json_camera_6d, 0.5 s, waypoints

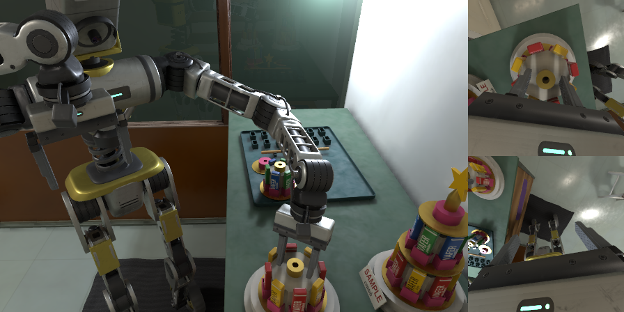R -237 19 536, 2 84 55, -82 33 -47, 110. L 131 233 688, -11 94 33, -87 -25 43, 56. Base. Camera 1525, -2 -84 -55
{"right": {"position": [-0.237, 0.019, 0.536], "rotation": [0.572, 0.440, -0.692, -0.820, 0.331, -0.468], "gripper": 0.110}, "left": {"position": [0.131, 0.233, 0.688], "rotation": [-0.487, 0.236, -0.841, -0.866, -0.253, 0.431], "gripper": 0.056}, "base": [0.000, 0.000, 0.000]}

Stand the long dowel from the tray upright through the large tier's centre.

{"right": {"position": [-0.237, 0.019, 0.536], "rotation": [0.572, 0.440, -0.692, -0.820, 0.331, -0.468], "gripper": 0.110}, "left": {"position": [0.129, 0.186, 0.708], "rotation": [-0.531, 0.235, -0.814, -0.839, -0.277, 0.468], "gripper": 0.056}, "base": [0.000, 0.000, 0.000]}
